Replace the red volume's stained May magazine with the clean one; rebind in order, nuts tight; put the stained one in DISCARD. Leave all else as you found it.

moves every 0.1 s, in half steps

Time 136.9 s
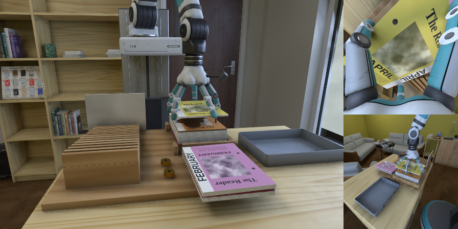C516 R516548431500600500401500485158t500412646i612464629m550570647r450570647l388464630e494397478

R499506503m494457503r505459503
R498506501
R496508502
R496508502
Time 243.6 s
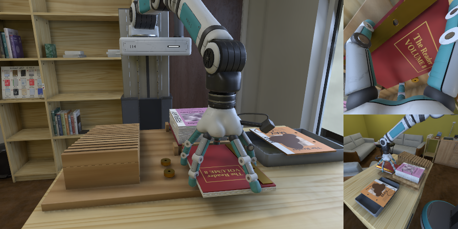C516 R526565370499600500401499485154t500412646i612464629m546570648r454570648l388464630e496452454

R496418502
R497412503m493457503r507458503
R497414512t500554502m494457503r506458503
R494424529
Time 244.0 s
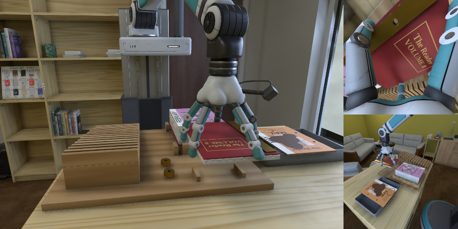C516 R526548370499600500401499485155t500412646i612464629m547570648r454570648l388464630e495437456

R489446558m495457503r504458503
R485470584
R484488600m496457503r503458503
R483494602
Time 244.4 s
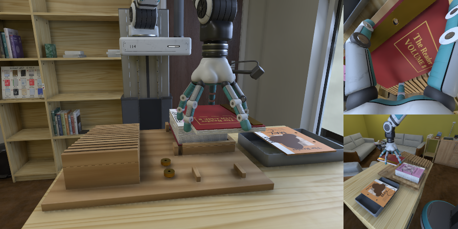C516 R523541387499600499401499485155t500411646i612464629m547570648r453570648l388464630e494416463

R483496602t500555503m498457503r501458503
R483496602
R484496604501500497500m499457502r500458502
R482496605
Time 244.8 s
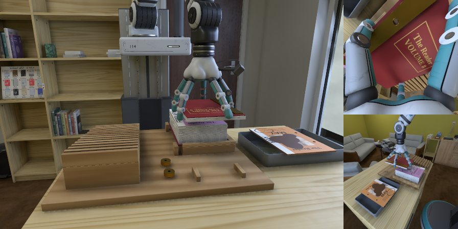C516 R520541406499600499401499485156t500411646i612464629m548570648r452570648l388464630e493402473

R480494601
R483496598m500457502r499458502
R488508574
R491518544t500556502m502457502r498458502
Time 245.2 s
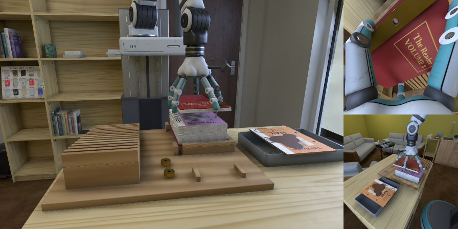C516 R517541429500600499401500485156t500411646i612464629m548570648r452569648l388464630e492394480

R496514520
R497504508502500499500m503457502r497458502
R498496501502500499500
hold
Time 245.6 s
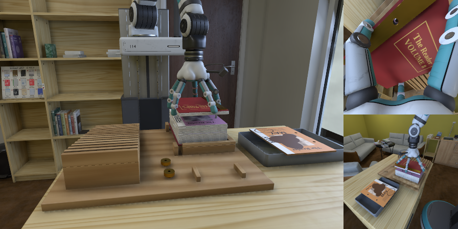C516 R516544431500600500401500485156t500411646i612464629m548570648r452570648l388464630e493394480

hold
hold
R499498503
R499500503
R499502503
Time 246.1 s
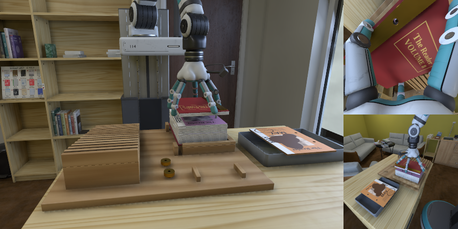C516 R517544431500600500401500485156t500411646i612464629m548570648r452570648l388464630e493395479

R497504503
R497504503
R497504503499500498500
R498506501
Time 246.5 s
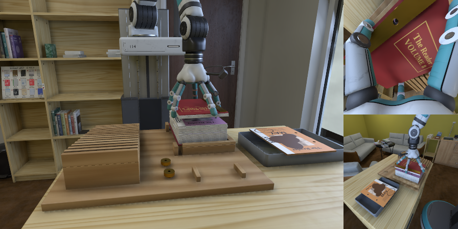C516 R516546431500600500401500486156t500411646i612464629m549570648r452570648l388464630e493396479

R498504501
R499502503t500557502m502458502
R499500503
R499500503
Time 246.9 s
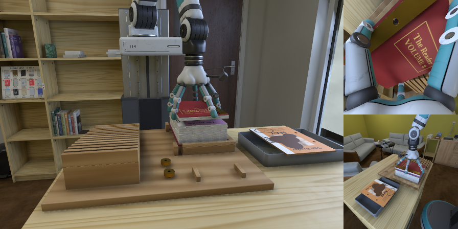C516 R517547431500600500401500486156t500411646i612464629m549570648r452570648l388464630e494396478

R499504503
R499504503
R497504503
R497506503
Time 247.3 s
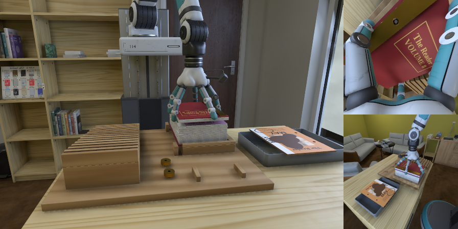C516 R517549431500600500401500486156t500411646i612464629m549570648r452570648l388464630e494397477

R497508503
R499506503500500500500
hold
hold
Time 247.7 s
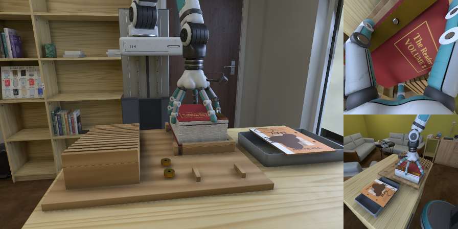C516 R517551431500600500401500486157t500411646i612464629m549570648r451570648l388464630e495399476

R496500502t500554503m500465503r499465503l506502505
Rt500541505i495501504m502468503r497468503l505501504
Rt500517503i497501502m510489500r495489501l503501502
R499498503t500490494i499500500m515514490r485513490l501500500
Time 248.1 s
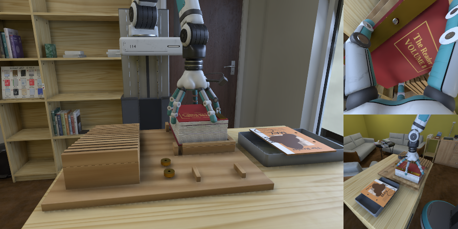C516 R516551431500600500401500486158t500411646i612464629m549571647r451571647l388464629e495399476

Rt500475484i500500499m517520486r482520486l499500499
Rt500478487m513519487r486519487
Rt500483488m509516487r490516487
Rt500492493m505509492
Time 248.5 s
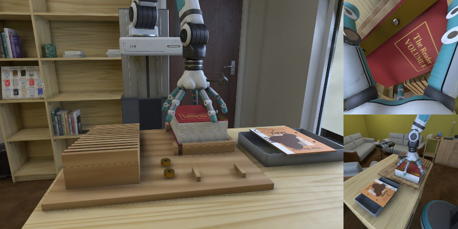C516 R517551431500600500401500486158t500388632i611464630m567591633r434590634l387464628e495399476

Ri502499498
hold
R497484503
R496458502i502499498
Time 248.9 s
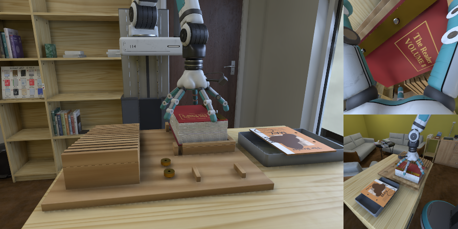C516 R517550432500600500401500486158t500383627i612464629m569595629r431594630l387464628e494398477

R497442508498500501500
R496446520499500503500i501499499
R496462524
R498482514501500502500
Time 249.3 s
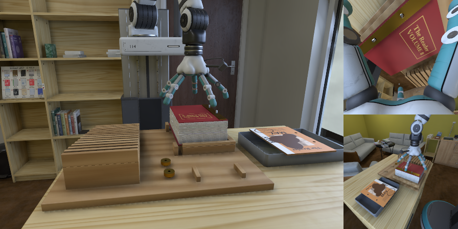C516 R516540434499600499401499486158t500383627i612464629m569595629r431594630l387464628e492390484

hold
hold
hold
R496498502t500501501i500501501m500500501r500501500l501500501
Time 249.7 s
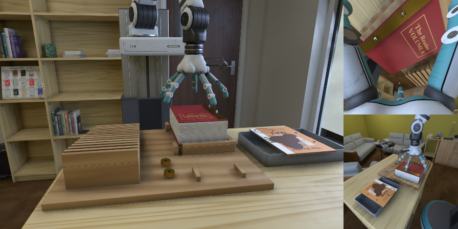C516 R516539435498600500401498486158t500383627i612463629m569595629r431594630l387464628e492390484

Rt500506506i494502505m496495505r503496504l507502506
Rt500516513i484505512m490486512r510487511l516505512
Rt500516513i477507515m486480515r514481515l523507515
Rt500519513i479507513m487482513r513482513l521507513
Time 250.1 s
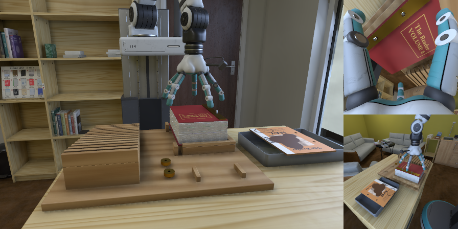C516 R516539435498600500401498486158t500398640i596469641m559581641r441581641l404469641e492390484

Rt500514508
Rt500510505
hold
hold
